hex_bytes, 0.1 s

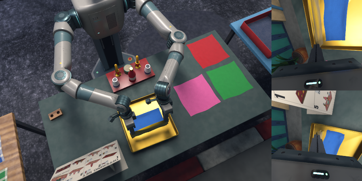R -69 1112 214, 14 92 -37, -32 40 86, 2. L 134 1112 290, 14 92 -37, -32 40 86, 2. Base. Camera 1274, -4 92 40, 100 4 0

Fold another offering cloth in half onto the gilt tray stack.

7F983C852819807802FA480983D84480D80A804FA0800800800
